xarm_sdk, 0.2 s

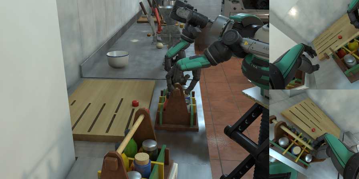R 398 -114 162, -16 8 -98, 91 -36 -18, 7, tips 15 38 125, 22 61 125, 3 59 123, -10 40 66, -22 39 60. L 490 95 189, 24 -13 -96, -83 49 -27, 32, tips 15 -23 125, 23 -70 125, 6 -70 125, -10 -40 66, -21 -39 60. Base. Camera 896 930 549, -27 -89 -36, -95 30 -3
right.set_servo_cartesian([398.0, -113.9, 162.3, -169.8, -1.0, 68.1])
right.set_gripper_position(65)
right.move_thumb(15.0, 37.8, 125.0)
right.move_index(21.9, 61.0, 125.0)
right.move_middle(2.6, 59.3, 123.0)
right.move_ring(-10.0, 40.4, 65.8)
right.move_little(-21.6, 39.2, 59.7)
left.set_servo_cartesian([489.5, 95.2, 189.3, -164.2, 0.6, -120.3])
left.set_gripper_position(283)
left.move_thumb(14.8, -23.3, 124.7)
left.move_index(23.4, -70.0, 125.4)
left.move_middle(6.0, -70.5, 125.5)
left.move_ring(-9.9, -40.2, 65.9)
left.move_little(-21.4, -38.8, 59.8)
base.move(0.0, 0.0, 0.0)

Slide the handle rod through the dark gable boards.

right.set_servo_cartesian([399.3, -111.4, 163.1, -169.5, -1.4, 68.1])
right.set_gripper_position(0)
right.move_thumb(14.9, 49.0, 121.6)
right.move_index(21.6, 56.3, 123.4)
right.move_middle(3.2, 54.4, 120.8)
right.move_little(-21.4, 39.1, 59.8)
left.set_servo_cartesian([489.5, 95.3, 189.3, -164.2, 0.6, -120.3])
left.set_gripper_position(288)
left.move_thumb(14.8, -23.5, 124.9)
left.move_index(23.1, -70.5, 125.2)
left.move_middle(6.2, -70.7, 125.2)
left.move_little(-21.2, -38.8, 59.9)
base.move(0.0, -0.1, 0.0)
